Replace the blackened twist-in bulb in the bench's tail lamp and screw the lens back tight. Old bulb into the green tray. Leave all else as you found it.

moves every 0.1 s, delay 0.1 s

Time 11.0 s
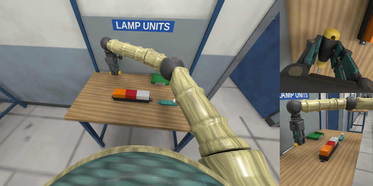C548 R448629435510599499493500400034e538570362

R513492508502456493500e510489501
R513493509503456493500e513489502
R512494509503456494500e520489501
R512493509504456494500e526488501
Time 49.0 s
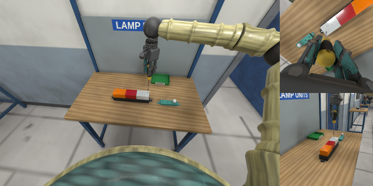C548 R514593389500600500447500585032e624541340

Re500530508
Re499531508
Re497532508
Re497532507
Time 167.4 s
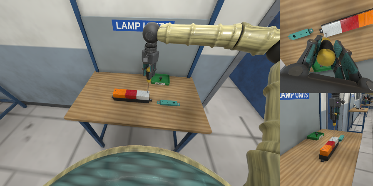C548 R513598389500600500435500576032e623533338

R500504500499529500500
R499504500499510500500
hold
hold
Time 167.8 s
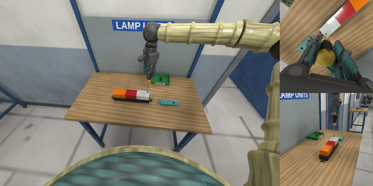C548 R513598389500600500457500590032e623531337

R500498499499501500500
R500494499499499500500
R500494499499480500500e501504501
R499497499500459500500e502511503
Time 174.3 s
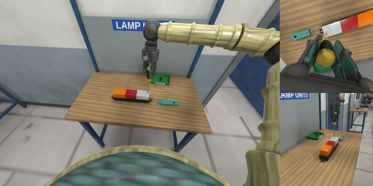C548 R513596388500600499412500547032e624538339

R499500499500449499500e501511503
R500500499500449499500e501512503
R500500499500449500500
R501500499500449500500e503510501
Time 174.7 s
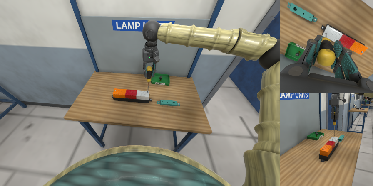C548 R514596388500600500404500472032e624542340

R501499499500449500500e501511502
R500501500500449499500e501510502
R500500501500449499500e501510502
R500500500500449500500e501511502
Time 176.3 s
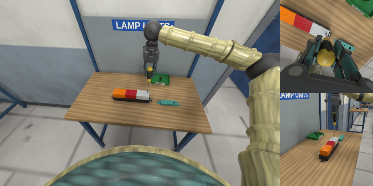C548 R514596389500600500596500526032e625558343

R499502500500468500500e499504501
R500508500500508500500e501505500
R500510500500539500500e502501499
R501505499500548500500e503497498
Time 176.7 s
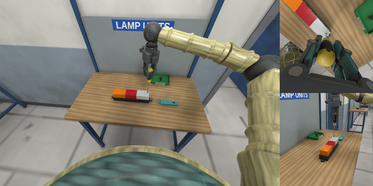C548 R514598389499600500597501526032e625559343

R500505499500550500500e503497498
R500505500500550500500e500494499
R500505500500550500500e500495499
R500505499500550500500e500495499
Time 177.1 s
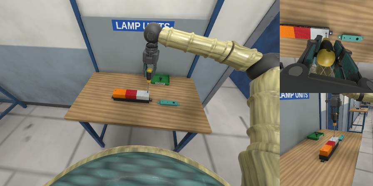C548 R514598388499600501588501453032e625557343

R500505499500550500500e500495499
R500505499500550500500e500494499
R500505500499550500500e500494499
R500505500499550500500e498494500
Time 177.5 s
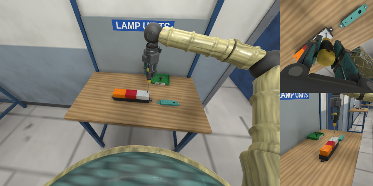C548 R514598388499600501532501405032e626553342

R499505499499550499500e498493500
R499505499500550499500e498493500
R499505499499551499500e498493500
R499505500499550500500e498493500
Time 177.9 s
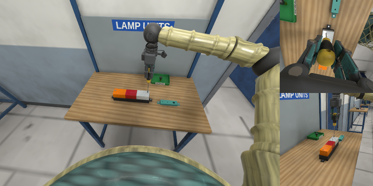C548 R514598388500600501458501409032e626550341

R499505500499550500500e498494500
R499505500499550500500e497493500
R499505500499550500500e498492499
R499505500499550500500e498491499
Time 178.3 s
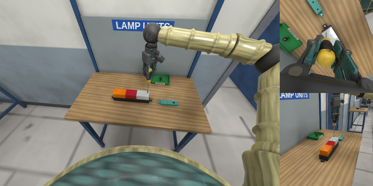C548 R514598388500600501407500463032e625546341

R499505500499550500500e497492500
R499504501499550500500e498494500
R500504501499550500500e498493499
R500504501499550501500e499491498
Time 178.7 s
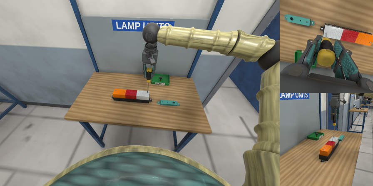C548 R513598388500600501404500528032e624543340

R500504500499550501500e499491498
R500504500499551500500e498490498
R499504500499541500500e499492498
R500504500499521500500e499498500
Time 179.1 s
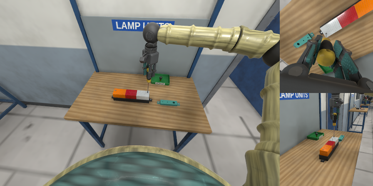C548 R513598388500600500448500585032e624538339

R500504500e499501501
hold
hold
R500499500500501500500
R500494500500499500500
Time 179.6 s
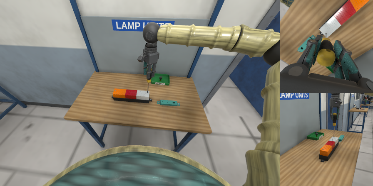C548 R513598389500600500457500590032e624537339

R500494499500480500500e500503501
R499497498500459500500e501511503
R500500499500451500500
R500500500500450499500e500510503
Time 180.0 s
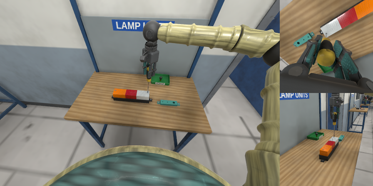C548 R513596388500600500425500566032e624539339

R500499499500449499500e500513504
R500500499499449499500e501512503
R500500499500449500500e501510502
R500500499500449500500e501510502
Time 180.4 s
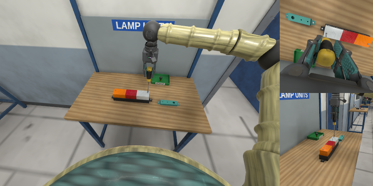C548 R514596388501600500400501495032e625544340

R500500499500449500500e501510502
R500499500500449499500e501510502
R501500500500449499500
R500500500500449500500e501509501
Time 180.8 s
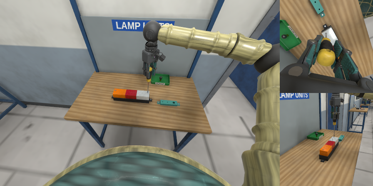C548 R514596388501600500433501426032e625548341

R500499500500449500500e500510502
R501500500500449499500e500510502
R500500500500449499500e500509502
R500501500499449500500e501508501
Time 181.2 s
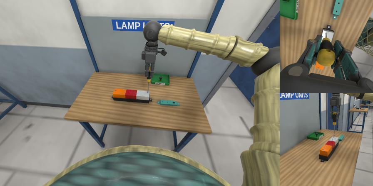C548 R514596388500600501505501400032e625553342

R500500501499450500500e501508501
R500500501500449500500e501509501
R499500500500449500500e501509501
R499499500500449500500e498507502
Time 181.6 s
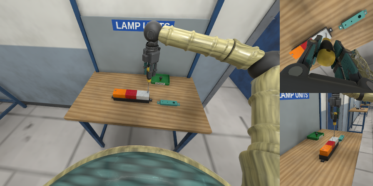C548 R514597388500600500574500432032e625556342

R499499501500449500500e498507502
R499500501500449500500e498506502
R499500500500449499500e498505502
R499499500500449499500e498506502
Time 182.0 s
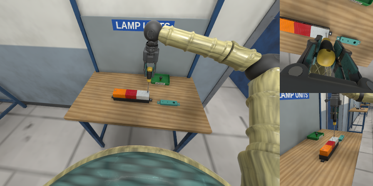C548 R514597389499600500600501504032e625559343

R499500500500450500500e500508501
R500504500500480500500
R501510500500521500500e502502499
R500508499500543500500e502501499
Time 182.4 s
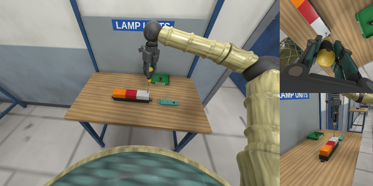C548 R514598389500600500589500545032e625561343

R500505499500549500500e501497499
R500505500500550500500e501496499
R501505500500550500500e500495499
R500505499500550500500e501497499
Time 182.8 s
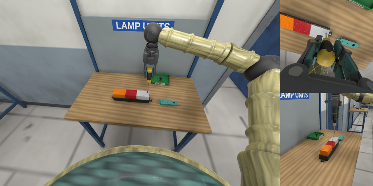C548 R514598389499600500599501483032e625560343

R500505499500551500500e501497499
R500505500500550500500e500494499
R500505500499550500500e500494499
R499505500499550499500e499494500
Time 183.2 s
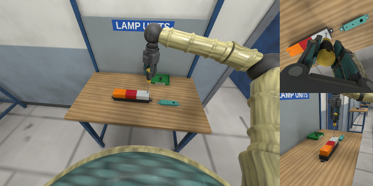C548 R514598388499600501552501415032e626556342

R499505499500550499500e498493500
R499505499500550499500e498493500
R500505500499551500500e498494500
R500505500499550500500e498493500
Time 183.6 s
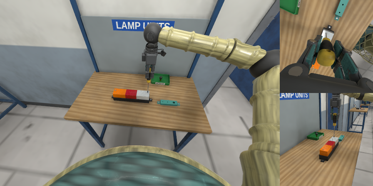C548 R514598388500600501480501402032e626553342

R499505500499550499500e498493500
R499505500499550499500e498493500
R499505500499550499500e498493500
R499505500499550500500e498494500
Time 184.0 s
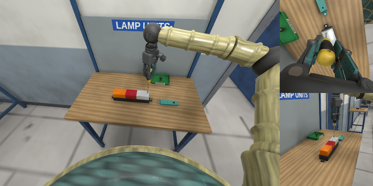C548 R514598388500600501418500443032e625549341

R499505500499550500500e497493500
R499505500499550500500e498492499
R499505501499551500500e498491499
R499505501499551500500e497493500
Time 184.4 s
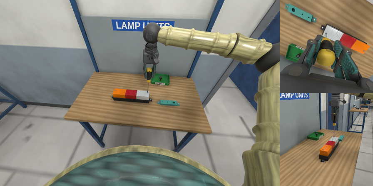C548 R514598388500600501400500505032e625546341

R500505501499550500500e499493499
R500505500500550500500e499491498
R500505500500549500500e499492498
R500505500499535500500e499495499
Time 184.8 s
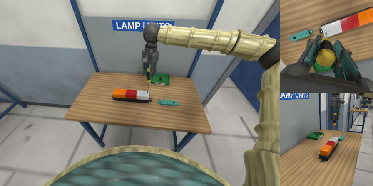C548 R513598388500600500438500579032e624541340

R500505501499515500500e500499500
hold
hold
R499499500500502500500
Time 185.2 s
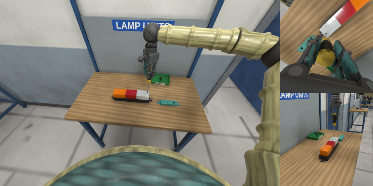C548 R513598389500600500457500590032e624540340

R499494500499499500500
R499493499500480500500e500503501
R500496499500459500500e501509502
R501499499500450499500e500510503
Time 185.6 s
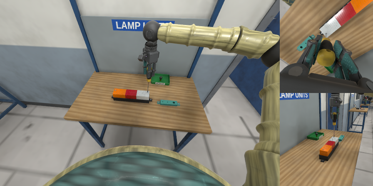C548 R513596388500600500439500579032e624541340

R500500499500450499500e500510503
R499500499500449500500e501510502
R500500499500449500500e501510502
R500500499500449500500e501510502
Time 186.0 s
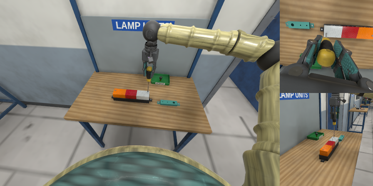C548 R514596388500600500401500514032e625545341

R500499499500449499500e501510502
R500500499500449499500
R500500500500449500500e500510502
R501500500500449500500e500510502
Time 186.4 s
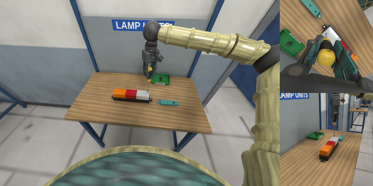C548 R514596388500600500420501440032e625550341

R501500500500449499500e500510502
R500499500500449499500
R500500500500449500500e500507501
R500500500500449500500e501509501
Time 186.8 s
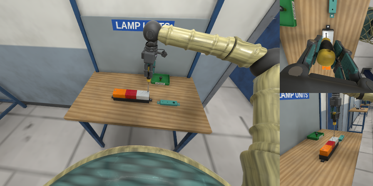C548 R514596388500600501485501401032e625553342

R501500500500449500500e499510502
R500500501499449499500e500510502
R499500501500449499500e499508502
R499500500500448500500e500507501
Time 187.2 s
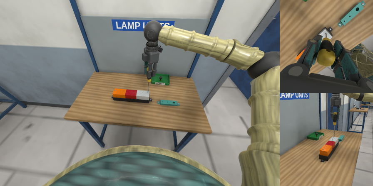C548 R514596388500600500559500419032e625557343

R500500500500449500500e500508501
R500499501500449500500e500507501
R499499501500449500500e498507502
R499500500500449499500
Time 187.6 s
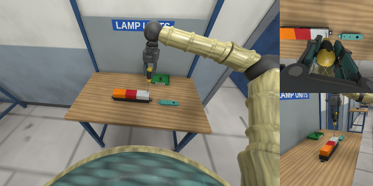C548 R514596389499600501599501484032e625560343

R499500500500449499500e498506502
R499500500500450500500
R499505500499480500500e499505501
R500509500500521500500e500503500
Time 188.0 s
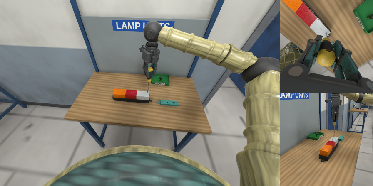C548 R514597389499600500585500552032e624562344

R500508499500543500500e502502499
R501505499500549500500e503497498
R501505499500550500500e503497498
R500505500500550500500e501497499
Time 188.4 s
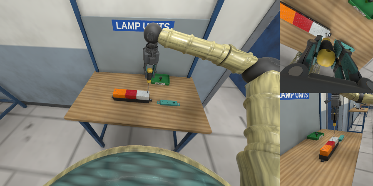C548 R514598389499600501600501493032e625561343

R500505500500550500500e500494499
R500505500500550499500e501495499
R500505499500550499500e499495500
R500505500500550500500e499496500
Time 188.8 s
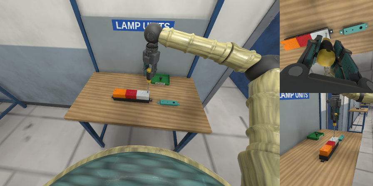C548 R514598388499600501568501426032e626559343

R500505500500550500500e498494500
R500505500499550499500e499495500
R499505500499551499500e499495500
R499505499500550499500e498493500
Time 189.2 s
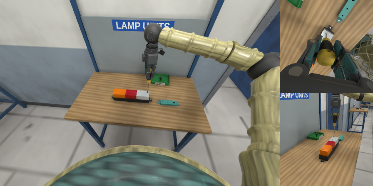C548 R514598388499600501499501400032e626556342

R499505499500550499500e498492500
R500504500499550500500e498493500
R500504501499550500500e498494500
R499504500499550500500e498494500
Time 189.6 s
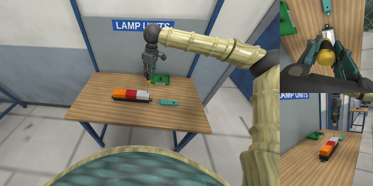C548 R514598388499600501430500428032e626552342

R499504500499550499500e498493500
R499504500499550499500e498493500
R499504501499551500500e498494500
R499504500499550500500e497492500
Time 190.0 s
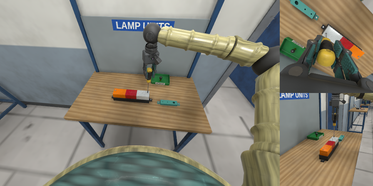C548 R514598388500600500400500496032e625549341

R499504500499550500500e498491499
R499504501499550500500e499493499
R500504501499551500500e499493499
R500504501500550500500e500492498
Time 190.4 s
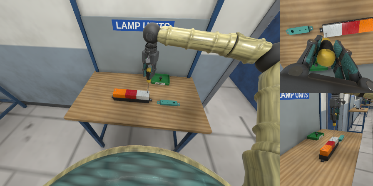C548 R513598389500600500424500565032e624545341

R500504500500536500500e499495499
R500504500500516500500e499498500
R500500501500500500500
R500500501500497500500
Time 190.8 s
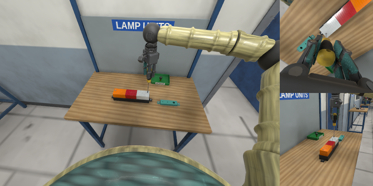C548 R513598388500600500455500589032e625543340

hold
hold
hold
R499490500
